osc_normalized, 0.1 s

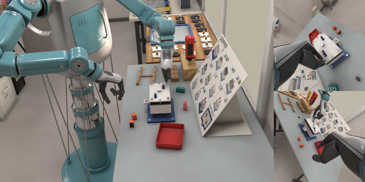R 410 -248 992, 0 0 -100, 57 82 0, 17, tips 15 24 124, 15 69 125, 7 44 74. L 470 66 934, -8 19 -98, -49 85 21, 0, tips 15 -35 124, 16 -55 126, 6 -44 70. Base. Camera 1039 -1012 1599, -49 71 -51, 85 52 -9

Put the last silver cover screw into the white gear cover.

[0.000, 0.000, 0.000, 0.000, 0.000, 0.000, 0.63, 0.000, 0.000, 0.000, 0.000, 0.000, 0.000, 0.000, 0.000, 0.000, 0.000, -0.001, -0.005, 0.000, 0.004, 0.000, 1.00, 0.000, 0.000, 0.000, 0.000, 0.000, 0.000, 0.000, 0.000, 0.000, 0.000, 0.000, 0.000]
